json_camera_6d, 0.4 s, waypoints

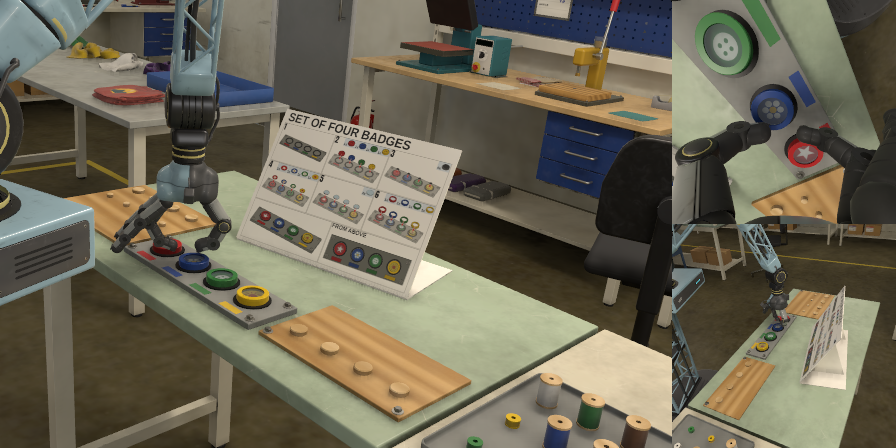R -288 47 1502, -9 94 34, -99 -4 -17, 31, tips 0 -28 158, 30 124 157, 0 26 160, -30 125 157. Camera 615, 9 -94 -34
{"arm": {"position": [-0.288, 0.047, 1.502], "rotation": [0.143, 0.353, -0.925, -0.985, -0.036, -0.166], "gripper": 0.031, "thumb": [0.000, -0.028, 0.158], "index": [0.030, 0.124, 0.157], "middle": [0.000, 0.026, 0.160], "ring": [-0.030, 0.125, 0.157]}}

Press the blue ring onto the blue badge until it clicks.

{"arm": {"position": [-0.272, 0.064, 1.490], "rotation": [0.143, 0.350, -0.926, -0.985, -0.036, -0.166], "gripper": 0.031, "thumb": [0.000, -0.028, 0.158], "index": [0.030, 0.124, 0.157], "middle": [0.000, 0.026, 0.160], "ring": [-0.030, 0.125, 0.156]}}
